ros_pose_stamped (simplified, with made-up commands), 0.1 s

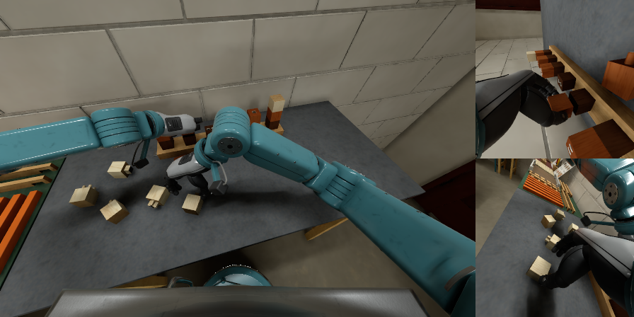R 346 124 78, -16 4 -99, 22 98 1, 58, tips 15 10 124, 21 83 125, 4 84 125. L 564 168 109, 73 19 -65, -26 96 -1, 34, tips 15 -21 124, 21 -70 125, 4 -71 125. Base. Camera 165 0 459, 61 0 -79, 0 -100 0
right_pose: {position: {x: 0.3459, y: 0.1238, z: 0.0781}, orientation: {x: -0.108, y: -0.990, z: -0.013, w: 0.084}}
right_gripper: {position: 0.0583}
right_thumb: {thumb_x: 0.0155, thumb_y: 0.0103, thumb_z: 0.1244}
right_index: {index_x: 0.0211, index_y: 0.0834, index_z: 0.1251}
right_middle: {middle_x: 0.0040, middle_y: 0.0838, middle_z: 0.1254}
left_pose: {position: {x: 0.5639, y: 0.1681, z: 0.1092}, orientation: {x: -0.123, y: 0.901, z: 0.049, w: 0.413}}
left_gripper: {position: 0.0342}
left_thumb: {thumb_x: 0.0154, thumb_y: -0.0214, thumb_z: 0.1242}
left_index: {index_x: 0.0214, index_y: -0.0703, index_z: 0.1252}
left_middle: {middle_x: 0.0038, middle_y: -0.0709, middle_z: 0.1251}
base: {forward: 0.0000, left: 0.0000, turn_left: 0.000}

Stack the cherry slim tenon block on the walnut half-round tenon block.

right_pose: {position: {x: 0.3458, y: 0.1239, z: 0.0782}, orientation: {x: -0.108, y: -0.990, z: -0.013, w: 0.084}}
right_gripper: {position: 0.0587}
right_thumb: {thumb_x: 0.0155, thumb_y: 0.0100, thumb_z: 0.1244}
right_index: {index_x: 0.0216, index_y: 0.0841, index_z: 0.1251}
right_middle: {middle_x: 0.0040, middle_y: 0.0837, middle_z: 0.1254}
left_pose: {position: {x: 0.5638, y: 0.1682, z: 0.1015}, orientation: {x: -0.125, y: 0.902, z: 0.050, w: 0.411}}
left_gripper: {position: 0.0198}
left_thumb: {thumb_x: 0.0181, thumb_y: -0.0475, thumb_z: 0.1172}
left_index: {index_x: 0.0209, index_y: -0.0538, index_z: 0.1210}
left_middle: {middle_x: 0.0042, middle_y: -0.0625, middle_z: 0.1230}
base: {forward: 0.0000, left: 0.0001, turn_left: 0.000}
